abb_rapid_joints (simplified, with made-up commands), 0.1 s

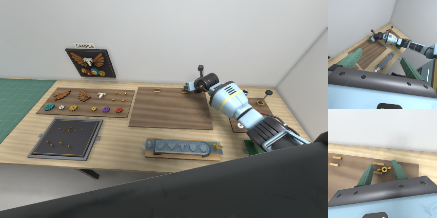R joints 60 27 -38 64 -148 48 15, 709 -295 55, 70 8 -71, 11 -99 0, 52. L joints 113 32 -41 108 -77 87 14, 401 59 578, 27 -72 -64, -94 -35 0, 110. Torso joints 480. Base. Head -11 51. Camera 136 -15 596, 62 -12 -78, -20 -98 0
T_ROB_R: MoveAbsJ [60.1,26.6,-38.4,64.0,-147.9,47.5,15.4], v10, fine, tool0;
T_ROB_R: g_MoveTo 52.4;
T_ROB_L: MoveAbsJ [113.4,32.3,-41.5,107.6,-77.1,87.5,14.5], v10, fine, tool0;
T_ROB_L: g_MoveTo 110.0;
Set_torso [479.9];
Set_base [0.0,0.0,0.0];
Set_head [-11.4,51.0];

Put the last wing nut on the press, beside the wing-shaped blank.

T_ROB_R: MoveAbsJ [59.7,25.9,-38.3,63.3,-149.7,47.2,17.1], v30, fine, tool0;
Set_base [0.1,0.0,0.0];
